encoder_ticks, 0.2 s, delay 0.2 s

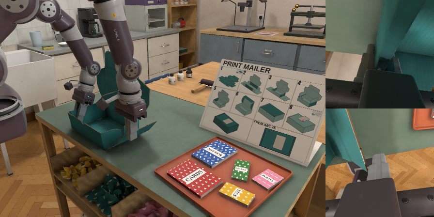R joints 16 36 16 114 9 15 -23, 389 -272 112, 0 4 -100, -1 -100 -4, 0. L joints -10 61 12 84 6 47 4, 400 114 38, -42 -1 -91, -2 -100 1, 20. Torso joints 768. Base. Camera -44 -846 524, 64 65 -41, 70 -71 -2
2225,2454,2233,3344,2146,2213,1782,0,1938,2747,2187,3000,2116,2585,2089,20,768,0,0,2048

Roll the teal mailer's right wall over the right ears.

2175,2446,2257,3344,2278,2206,1704,0,1935,2748,2188,3000,2108,2583,2099,16,768,0,0,2048
